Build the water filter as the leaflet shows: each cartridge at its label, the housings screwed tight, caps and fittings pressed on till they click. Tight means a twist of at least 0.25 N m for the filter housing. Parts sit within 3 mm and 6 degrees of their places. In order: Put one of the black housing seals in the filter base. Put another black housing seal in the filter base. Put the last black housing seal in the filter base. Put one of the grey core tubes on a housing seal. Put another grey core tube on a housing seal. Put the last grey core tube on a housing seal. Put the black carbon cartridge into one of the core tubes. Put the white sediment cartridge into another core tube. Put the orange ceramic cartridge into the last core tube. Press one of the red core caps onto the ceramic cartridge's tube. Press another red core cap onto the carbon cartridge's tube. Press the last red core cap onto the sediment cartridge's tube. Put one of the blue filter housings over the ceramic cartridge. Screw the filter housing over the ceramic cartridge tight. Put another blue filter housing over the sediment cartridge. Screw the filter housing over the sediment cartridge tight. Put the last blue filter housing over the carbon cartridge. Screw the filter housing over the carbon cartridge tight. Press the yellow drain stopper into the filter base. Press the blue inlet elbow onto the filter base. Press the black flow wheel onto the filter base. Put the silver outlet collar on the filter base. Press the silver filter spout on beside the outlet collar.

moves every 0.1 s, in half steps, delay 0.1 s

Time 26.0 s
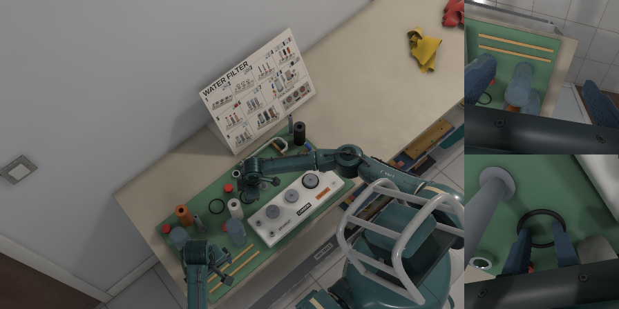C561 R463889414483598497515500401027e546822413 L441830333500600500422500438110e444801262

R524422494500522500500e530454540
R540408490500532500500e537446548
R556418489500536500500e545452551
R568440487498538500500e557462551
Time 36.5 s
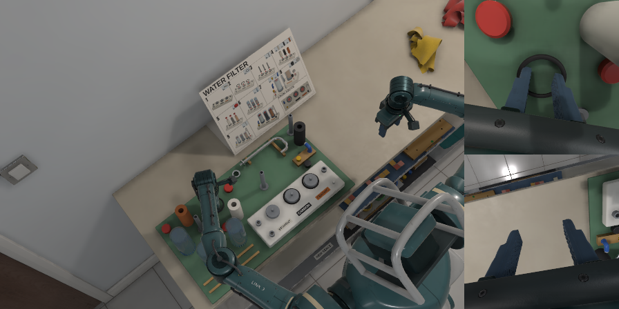C561 R582834445502600500422501438053e650802427 L433883408500600501513501401028e451819335

L510394498500532498500e488442490
L526396494500536498500
L546418489500538500500
L566448485500538500500
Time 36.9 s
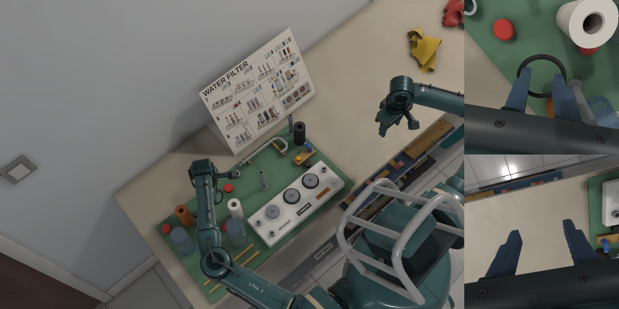C561 R582834445502600500422501438053e650802427 L437861407501600501489501401028e449809333

L584474483498538500500
L600488479498538498500
L608492475500538498500e494490490
L610494475500538498500e498490496
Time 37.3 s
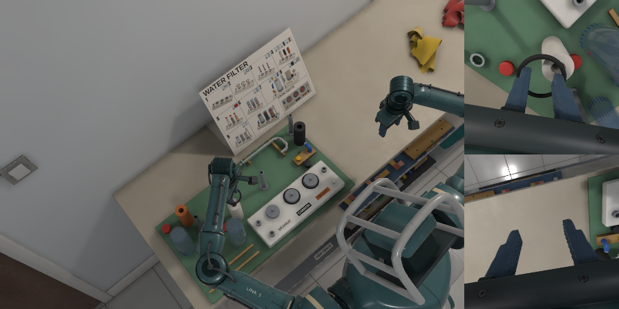C561 R582834445502600500422501438053e650802427 L455856403500600501462501408028e447806329

L604496477500538500500
L594500479500538498500
L580518483500538498500
L568546485498538498500
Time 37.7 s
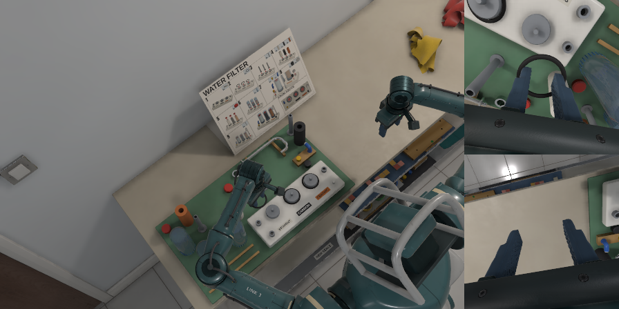C561 R582834445502600500422501438053e650802427 L476855398500600501438501421028e446804328

L550564489498532500500
L526564494500524500500
L508546498502514500500
L500524498
